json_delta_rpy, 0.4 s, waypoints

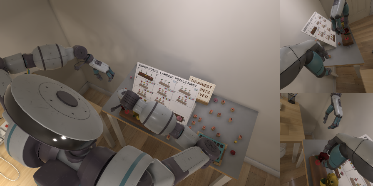R 477 141 136, 2 3 -100, 66 75 4, 32, tips 22 32 153, 34 82 154, 9 86 154. L 583 366 153, 0 0 -100, -38 93 0, 39, tips 22 -28 153, 34 -88 154, 9 -87 155. Base. Camera -5 -331 1200, 46 33 -82, 49 -87 -8

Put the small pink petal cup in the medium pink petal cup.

{"right": {"position": {"x": 10.2, "y": -39.1, "z": 24.7}, "rotation": {"roll": -0.4, "pitch": 0.3, "yaw": -1.0}, "grip": 0.31, "thumb": {"thumb_x": 0.0, "thumb_y": -2.1, "thumb_z": 0.0}, "index": {"index_x": 0.0, "index_y": 4.0, "index_z": 0.0}, "middle": {"middle_x": 0.0, "middle_y": 1.6, "middle_z": 0.0}}, "left": {"position": {"x": -52.1, "y": 87.7, "z": -17.6}, "rotation": {"roll": -0.1, "pitch": -0.1, "yaw": 9.9}, "grip": 0.30, "thumb": {"thumb_x": -0.5, "thumb_y": -1.6, "thumb_z": 0.0}, "index": {"index_x": 0.0, "index_y": 1.4, "index_z": 0.0}, "middle": {"middle_x": 0.0, "middle_y": 1.5, "middle_z": 0.0}}, "base": {"forward": 0.0, "left": 0.1, "turn_left": 0.0}}
